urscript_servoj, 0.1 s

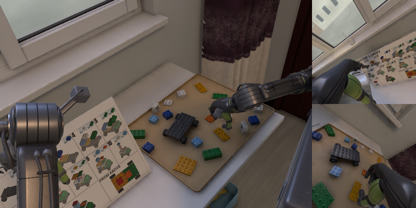R joints 13 64 -32 140 24 -95 83, 358 -299 68, 0 0 -100, 88 -48 -1, 21, tips 16 21 111, 17 71 109, 6 44 72, -10 40 64, -21 39 58. L joints 95 48 -59 97 70 -98 42, 533 248 366, 0 0 -100, -100 0 0, 96, tips 15 12 123, 21 -106 124, 4 -106 125, -13 -107 122, -28 -104 102. Torso joints 372. Base. Camera 116 385 835, 45 -59 -67, -84 -53 -9
servoj([0.2315, 1.1220, -0.5635, 2.4461, 0.4197, -1.6581, 1.4405]) # right
rq_move(199) # right
set_thumb([0.016, 0.021, 0.111]) # right
set_index([0.017, 0.071, 0.109]) # right
set_middle([0.006, 0.044, 0.072]) # right
set_ring([-0.010, 0.040, 0.064]) # right
set_little([-0.021, 0.039, 0.058]) # right
servoj([1.6540, 0.8406, -1.0375, 1.6944, 1.2195, -1.7029, 0.7321]) # left
rq_move(0) # left
set_thumb([0.015, 0.012, 0.123]) # left
set_index([0.021, -0.106, 0.124]) # left
set_middle([0.004, -0.106, 0.125]) # left
set_ring([-0.013, -0.107, 0.122]) # left
set_little([-0.028, -0.104, 0.102]) # left
set_torso([0.372])
set_base([0.000, 0.000, 0.0000])

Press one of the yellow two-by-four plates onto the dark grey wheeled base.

servoj([0.1706, 1.1624, -0.5587, 2.4560, 0.3956, -1.6092, 1.4722]) # right
rq_move(168) # right
set_thumb([0.016, 0.014, 0.110]) # right
set_index([0.016, 0.079, 0.111]) # right
set_middle([0.006, 0.044, 0.075]) # right
set_ring([-0.010, 0.041, 0.066]) # right
set_little([-0.021, 0.039, 0.060]) # right
set_base([0.000, 0.000, 0.0002])
